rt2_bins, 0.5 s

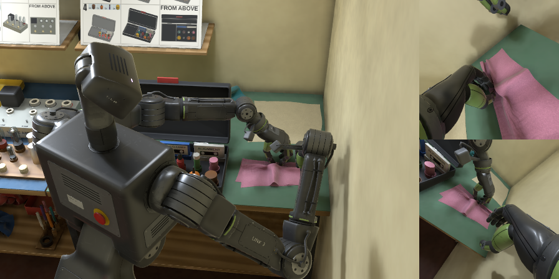R 472 -286 941, 1 0 -100, 84 54 1, 49, tips 14 15 125, 21 79 125, 4 79 126, -12 80 122, -28 82 110. L 580 -149 835, 0 -1 -100, -47 88 -1, 13, tips 16 -35 123, 21 -62 125, 4 -64 125, -13 -60 121, -28 -62 109. Base. Camera -544 -718 1953, 62 46 -63, 57 -82 -4

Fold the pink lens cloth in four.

0 128 128 128 128 128 128 124 128 128 128 128 128 128 128 128 128 128 128 128 128 128 128 128 128 128 128 128 128 216 128 132 129 128 128 128 128 129 128 128 130 128 128 130 128 128 128 128
